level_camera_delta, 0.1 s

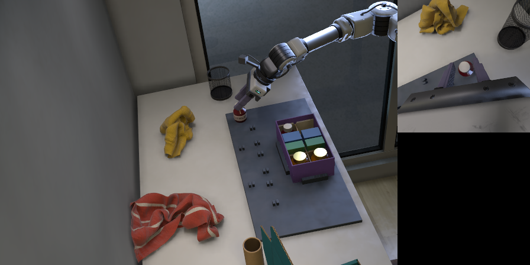R -32 1007 1283, -67 74 8, 11 0 99, 42. Base. Camera 1094, -11 65 75, 99 16 0

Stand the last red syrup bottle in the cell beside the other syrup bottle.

R500505500500500500480 B500500500
